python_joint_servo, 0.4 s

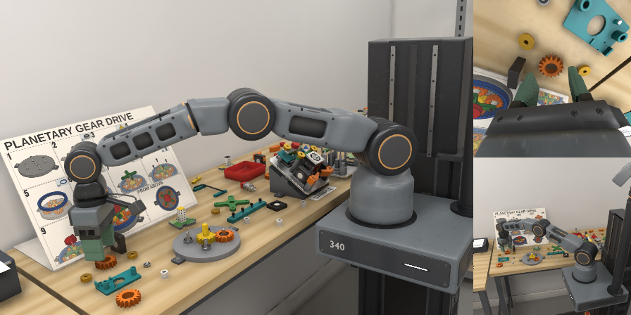R joints 41 64 42 0 73 15, 536 -412 43, 0 0 -100, 82 57 0, 53. Torso joints 475. Base. Camera 1006 365 482, -74 -61 -29, -62 78 -7
arm.servo_j([0.712, 1.122, 0.740, -0.004, 1.280, 0.255])
arm.gripper.move(0.053)
torso.move(0.475)
base.move(0.000, 0.000, 0.000)

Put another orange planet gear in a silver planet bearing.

arm.servo_j([0.712, 1.137, 0.752, -0.004, 1.252, 0.253])
base.move(0.000, 0.000, -0.001)
